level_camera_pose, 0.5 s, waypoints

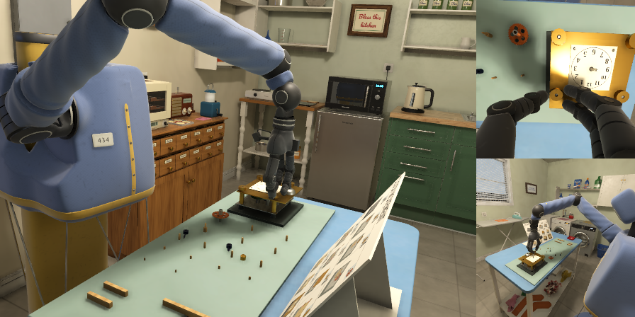R 137 364 1026, 0 100 1, 47 -1 88, 27, tips 0 -25 176, 15 24 178, -15 24 178. Base. Camera 472, 2 26 96, 100 -8 0
R534591507500600501547499588027t500500500i500500500m500500500 B500500500

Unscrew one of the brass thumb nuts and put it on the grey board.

R534592507500600500600500508022t500504500i500496500m500495500
